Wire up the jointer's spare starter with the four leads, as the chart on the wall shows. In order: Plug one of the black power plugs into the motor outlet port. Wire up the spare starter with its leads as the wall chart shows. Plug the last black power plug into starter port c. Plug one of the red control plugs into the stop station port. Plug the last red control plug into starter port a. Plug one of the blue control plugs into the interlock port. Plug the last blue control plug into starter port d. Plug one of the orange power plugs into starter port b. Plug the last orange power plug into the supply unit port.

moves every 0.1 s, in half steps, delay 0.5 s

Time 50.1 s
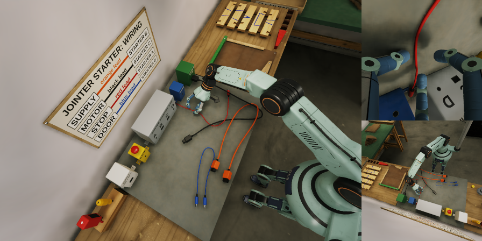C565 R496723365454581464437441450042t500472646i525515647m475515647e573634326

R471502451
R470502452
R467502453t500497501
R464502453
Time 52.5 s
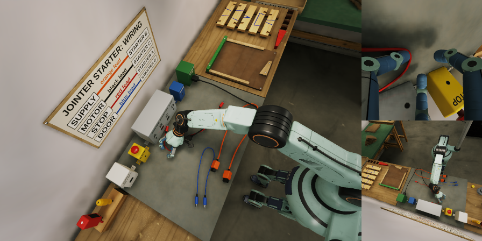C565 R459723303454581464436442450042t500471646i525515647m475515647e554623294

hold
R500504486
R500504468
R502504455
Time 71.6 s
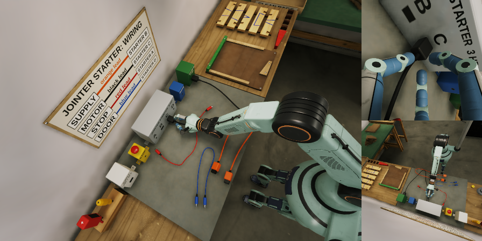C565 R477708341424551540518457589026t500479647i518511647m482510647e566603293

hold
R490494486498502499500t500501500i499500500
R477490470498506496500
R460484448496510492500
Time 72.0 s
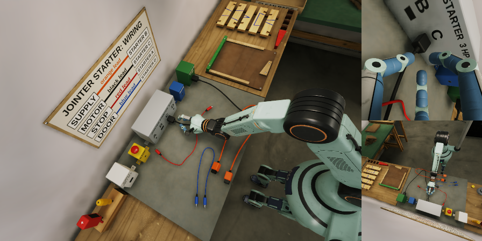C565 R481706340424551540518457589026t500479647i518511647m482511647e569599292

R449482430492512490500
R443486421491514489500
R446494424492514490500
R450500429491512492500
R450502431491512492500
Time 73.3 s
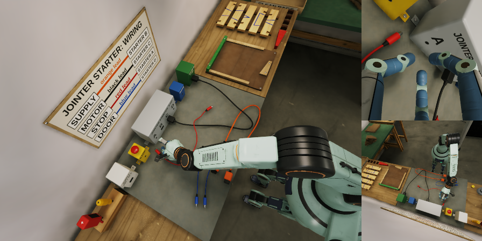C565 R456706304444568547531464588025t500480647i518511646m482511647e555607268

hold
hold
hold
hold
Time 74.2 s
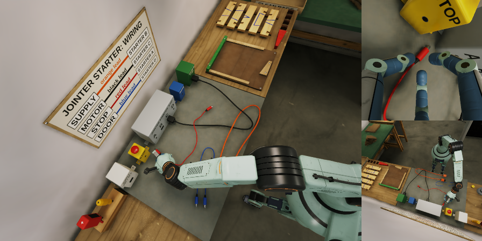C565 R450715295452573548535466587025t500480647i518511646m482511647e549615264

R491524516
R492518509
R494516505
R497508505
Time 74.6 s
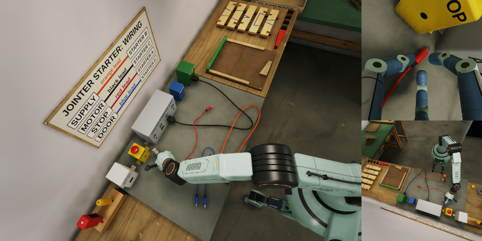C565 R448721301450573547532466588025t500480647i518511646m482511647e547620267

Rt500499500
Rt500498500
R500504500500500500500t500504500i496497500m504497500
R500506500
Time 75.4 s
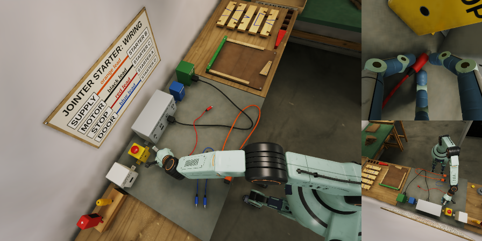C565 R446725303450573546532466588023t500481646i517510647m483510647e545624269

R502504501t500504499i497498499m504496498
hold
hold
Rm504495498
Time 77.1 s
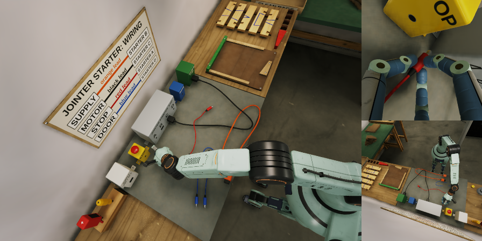C565 R446718304450573546532466588013t500484647i510506645m486508646e548619269

R505462493516492494500
R505448493525488493500
R504438491530486492500
R507436490531486490500
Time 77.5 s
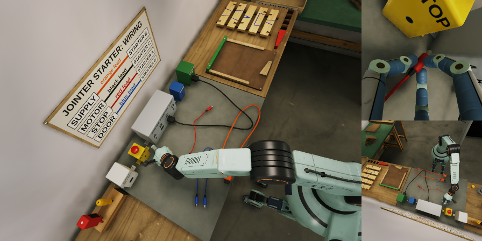C565 R446716303450573547531464588013t500484647i510506645m486508646e548619268

R506434492531488490500
R506434492531488490500
R503436492531486490500
R497440498531486490500
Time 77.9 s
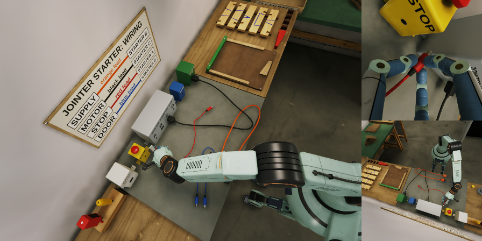C565 R447706302449567554522449583013t500484647i510506645m486508646e550613265

R481454514531488490500
R463474528530488492500
R455496537530486492500
R455508537527488492500
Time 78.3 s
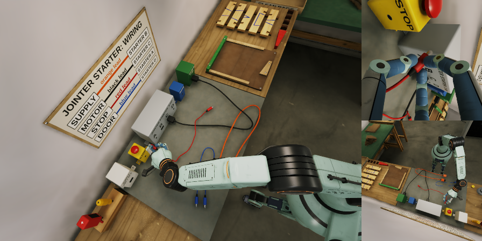C565 R448691301447556563510430571014t500484647i510506645m486508646e554607262

R466510528521490495500
R479506517515494496500t500504498i499500499m503496498
R490502508t500503499i500500499m502497499
hold
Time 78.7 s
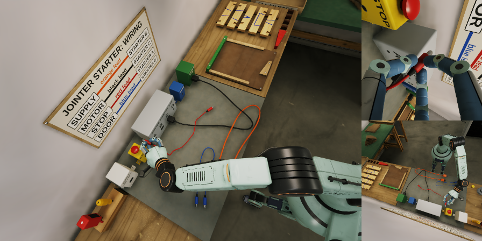C565 R441685306444545570498415553014t500484647i510506645m486508646e551611262

R500500500500498500500
Rt500503498
hold
R502502501
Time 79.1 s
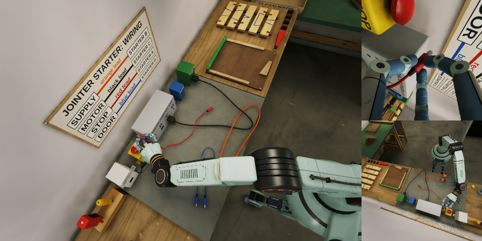C565 R436686310442539572493410543013t500484646i510506644m486508646e548618263

R504508508
R506514516499500502500
R507516517
R507514515
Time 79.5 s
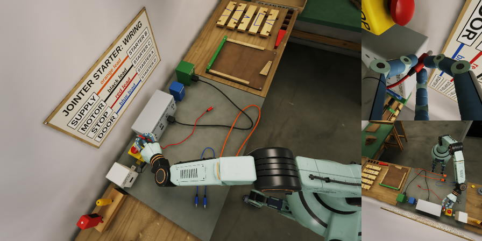C565 R436686310442539571492410543013t500484646i510506644m485508647e548618263

R505512511
R506512509
R504510508
Ri499499500m503494498
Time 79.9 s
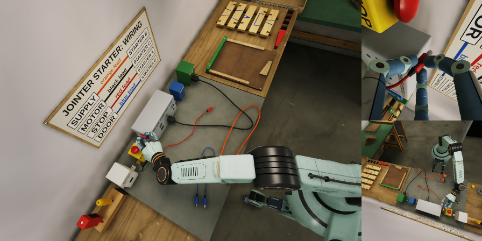C565 R437688313442539571493410543013t500485646i510506644m485508647e548618265

Ri497498499m504494497
Rt500502499i496497498
Rt500503499i495496498m505493497
hold
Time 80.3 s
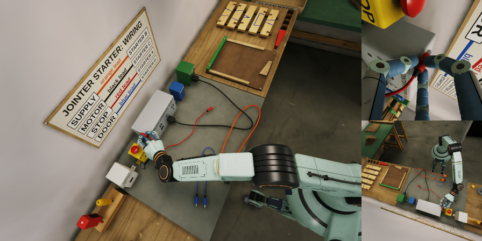C565 R438690314441539571493410543014t500486645i511507644m486510647e548618266

R500504500i496496498
hold
R501506503t500501499i498498499m503496498
R502508504t500501500i499500500m500499500
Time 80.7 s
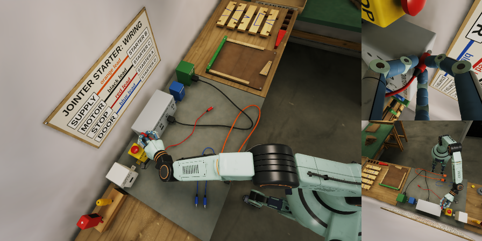C565 R438690314441538571493410543013t500486645i511507645m486509647e548618266

R502510504t500499500i501500500m499500500
Ri500499500
hold
Rt500502501i503499501m500498499
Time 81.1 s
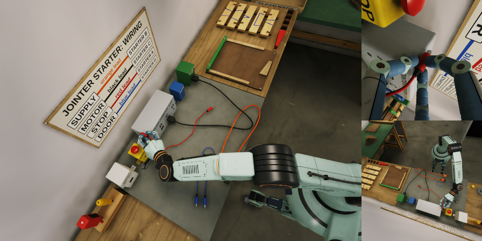C565 R438690315441538571493410543013t500486645i511507645m486509647e548618266

hold
Rt500502501
Rt500502499i494495497m507495497
Rt500510494i482489490m518489490
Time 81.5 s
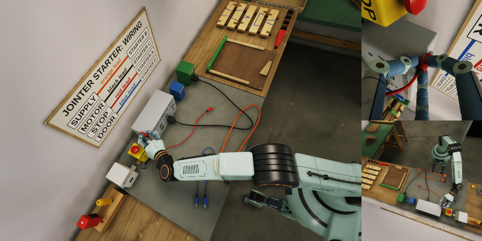C565 R438691315441538571493410543016t500485645i512510645m485510647e548618266

Rt500519487i472483480m528484480
Rt500521486i471483478m528484478
R502494494t500519487m528486479
R504486483t500518488
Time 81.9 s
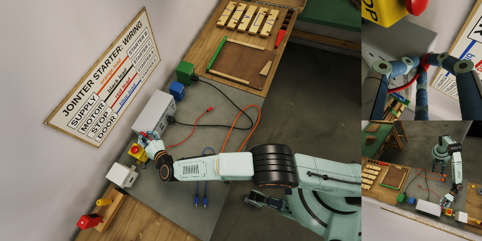C565 R438691315441539571493410543015t500487646i515509646m486508646e548618266

R517484475495500504500t500516490i474485481m526488482
R535488471488500511500t500511494i480489487m520491488
R551494465481498516500
R558502462476496520500t500512493i478488485m521491486
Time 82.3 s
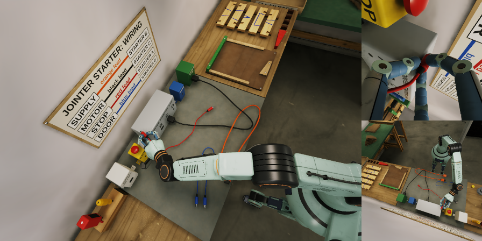C565 R438690314441539571493410543010t500490644i513508645m488505645e548618266

R542518456472496522500t500515491i476487483m524489484
R518536449474498521500t500517489i473485479m527488481
R496550446474498521500t500513493i478488485m521491487
R485556448472498522500t500511494i480489487m520492488
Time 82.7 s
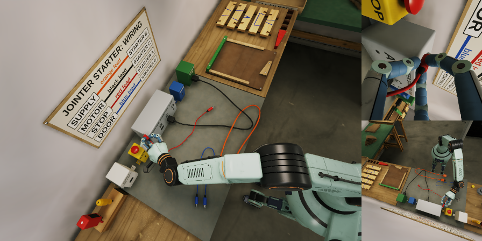C565 R445688308438540568499414550010t500489644i513507646m488506645e553609264

R479560454472498522500
R479562464474496523500
R479568481474496523500
R482566497476498520500t500514492i476488483m523490485
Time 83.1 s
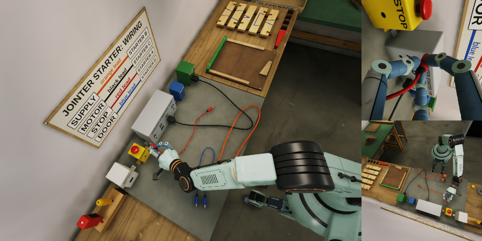C565 R450694297430542558511426566010t500489644i513507645m488506645e555606262

R488554504481498516500t500513493i478488485m522491487
R492534504488498511500t500511494i479489486m520492488
R496516502494498505500
hold
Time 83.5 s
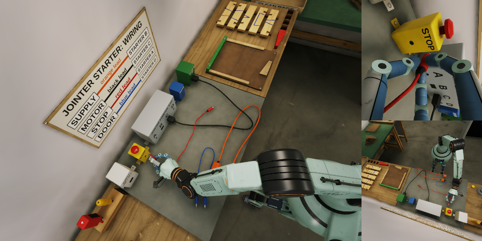C565 R446708289422540548520443580010t500489644i513507646m488506645e549615261

hold
hold
R498502503501496503500
R495504507500490507500
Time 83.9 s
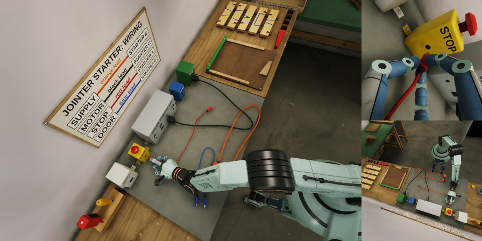C565 R443716290418537543524454585010t500489644i513507645m488506645e546622263

R493506507499486509500
R490506508499484509500
R487504508500490507500
R487502508
R484502509
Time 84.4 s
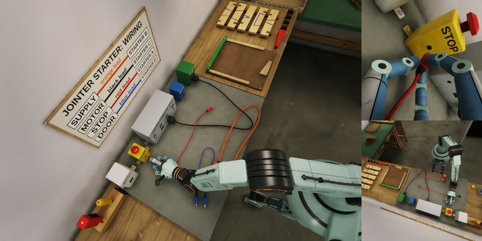C565 R443717290416536541523454586010t500489644i513507645m488506645e546623265

R483500510
R483502510t500512494i477489485m522492487
R476502513t500515492i475487482m525491484
R475502515t500517490i472486479m528489481
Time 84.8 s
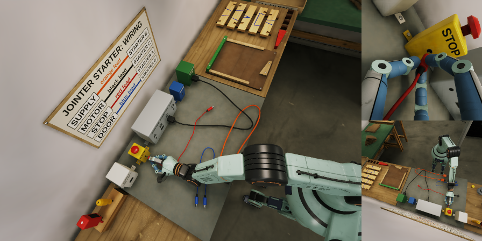C565 R441718291411531534518456588010t500489644i513507645m488506645e545625268

R474504516t500520488i472485480m528486480
R475506515
hold
hold
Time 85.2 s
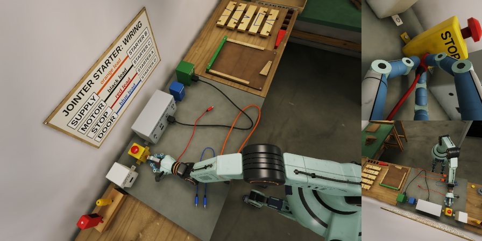C565 R438718292411531534518456588010t500489644i513507645m488505645e544627269

R487504508t500527481i465481470m535484470
R492502504t500528479i464480467m537483467
R499502502t500529479i463480466
R503500499t500522485i470484476m530486477
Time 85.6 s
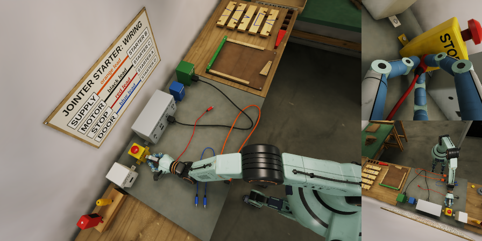C565 R437717293411531534518456588010t500488644i513506644m487503644e544628269

R504500501t500508496i489494494m511494494
Rt500499500i501500500m499500500
R503500499t500497500i503502500m497501500
Rt500497500
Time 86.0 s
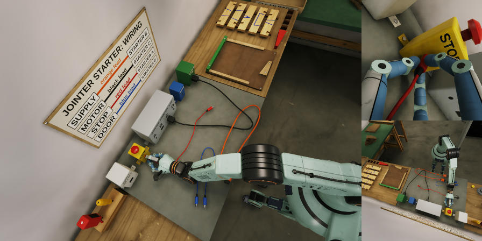C565 R437717293411531534518455588009t500489644i513506645m487503644e544628269

hold
hold
Rt500498501i500501501m499502501
R501500498t500496501i501502501m498504501
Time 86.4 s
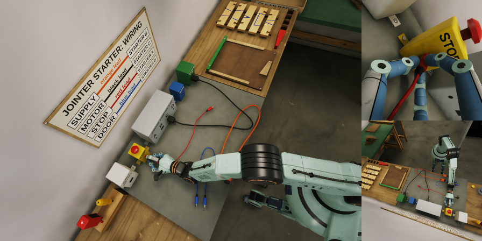C565 R437717293411531534518456588013t500487645i514506645m486504645e544627269

R508494496t500496501i502502501m498504502
R518484491t500497501m498503502
R530474484t500498501i502501501m499502501
R539470479
R538474480
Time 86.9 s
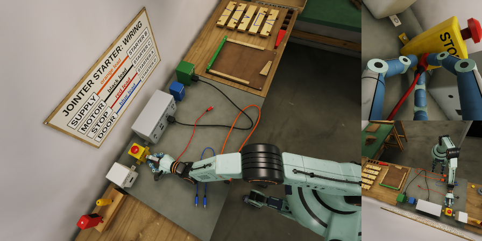C565 R437717293411531534518456588019t500483645i516509645m484506645e544627269

R527480485
R513490492
hold
hold
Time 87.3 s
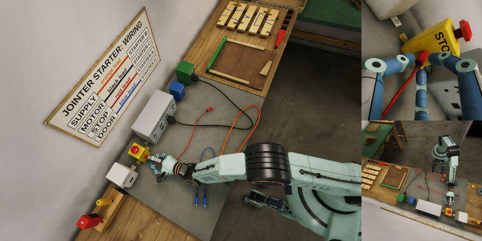C565 R443713290411531534518456588025t500480647i518510646m482510646e547620267

R505496506498506499500
R511488512496512499500
R520478521494522498500
R526472530491530499500
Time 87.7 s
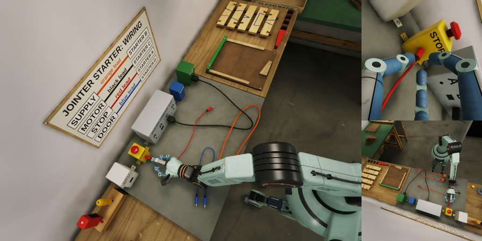C565 R447710288411531534518456588025t500479647i518510647m482510646e549616266

R531474536491534499500
R533478537490536498500
R535484541490538498500
R535490541490538498500
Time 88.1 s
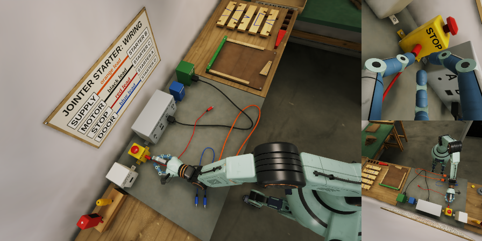C565 R450707291415533541525458587025t500479647i518510647m482510646e550613265

R535498544490538498500
R535500544491536499500
R537498545491538499500
R535498544490538498500
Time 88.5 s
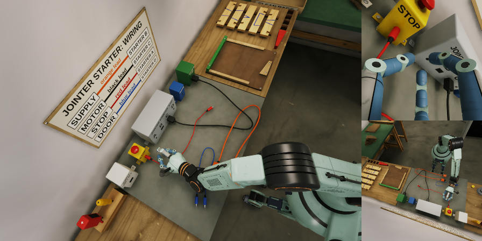C565 R457703300428538559547464581025t500479647i518510647m482510646e553608264

R535498544490538498500
R535500544490536498500
R535500544490536498500
R534500546491536499500
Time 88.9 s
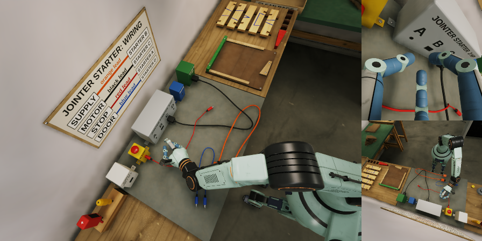C565 R465702310447543573567469567025t500479647i518510647m482510646e554608264

R534500546491536499500
R534500546490536498500
R537498548490536498500
R537498545490536498500
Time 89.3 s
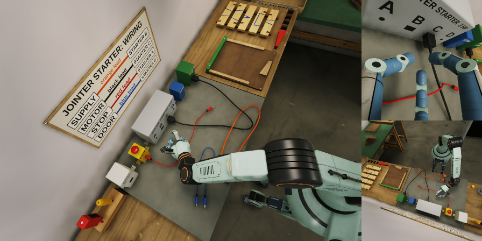C565 R474702320470551581583472549025t500479647i518510647m482510646e554608267

R534498546491536499500
R534500546491536499500
R536500547490536498500
R535500548490538498500
